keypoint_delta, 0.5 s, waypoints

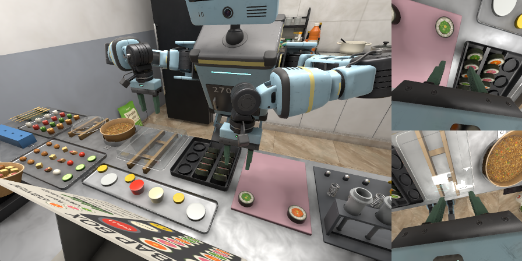R -198 320 670, 0 100 -1, -92 0 40, 56. L 110 399 426, -3 100 -8, -92 0 39, 53. Base. Camera 1273, -3 54 84, 100 5 0

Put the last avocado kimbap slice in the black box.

R500500500 L492521363534492576534492576 B500500500
